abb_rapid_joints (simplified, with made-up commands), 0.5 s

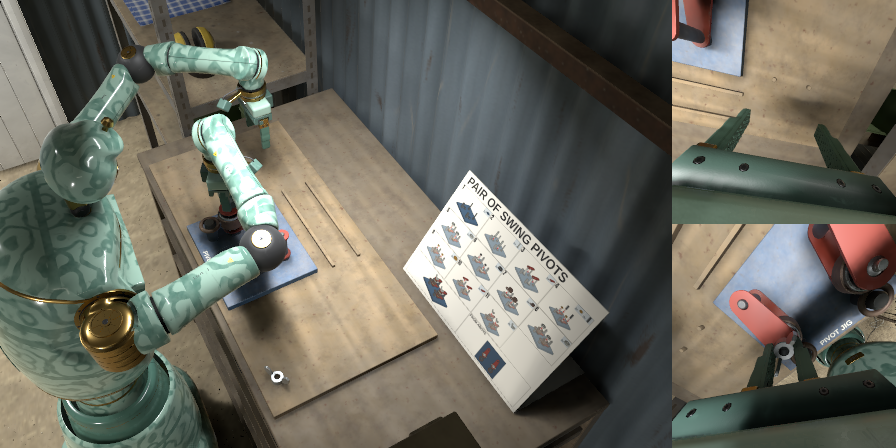R joints 108 -3 -75 90 -133 132 74, 415 84 135, 0 0 -100, -46 -89 0, 25. L joints 127 42 -103 86 146 -117 83, 563 260 157, 0 0 -100, -4 100 0, 90. Torso joints 229. Base. Camera 207 -960 1233, 28 59 -75, 90 -44 -1
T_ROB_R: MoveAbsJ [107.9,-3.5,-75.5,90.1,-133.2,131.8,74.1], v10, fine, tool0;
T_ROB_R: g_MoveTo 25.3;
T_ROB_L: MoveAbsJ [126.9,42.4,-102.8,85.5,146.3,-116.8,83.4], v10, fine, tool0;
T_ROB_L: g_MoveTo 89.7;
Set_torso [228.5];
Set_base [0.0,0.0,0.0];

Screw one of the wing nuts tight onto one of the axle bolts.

T_ROB_R: MoveAbsJ [106.3,-4.0,-73.4,90.2,-137.5,135.5,135.5], v20, fine, tool0;
T_ROB_R: g_MoveTo 0.0;
T_ROB_L: MoveAbsJ [127.1,42.4,-102.8,85.6,146.4,-116.9,83.5], v10, fine, tool0;
Set_torso [227.6];
Set_base [-0.1,0.0,0.0];
